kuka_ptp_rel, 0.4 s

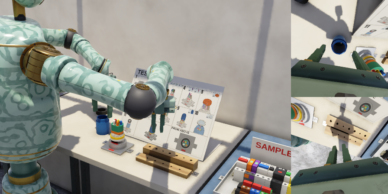R joints 75 62 -78 113 -134 107 -44, 417 -300 156, -1 1 -100, 86 -50 -1, 17. L joints 84 22 -101 111 103 -95 -45, 365 48 100, 1 0 -100, 26 -97 0, 85. Torso joints 399. Base. Camera -263 -1272 748, 50 78 -37, 84 -53 2

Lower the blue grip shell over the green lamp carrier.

R: PTP_REL {A1 -0.10, A2 -0.01, A3 -0.02, A4 -0.06, A5 -0.01, A6 -0.12, A7 0.01}
L: PTP_REL {A1 -6.17, A2 -0.42, A3 -0.28, A4 -3.70, A5 -6.37, A6 1.64, A7 -2.56}
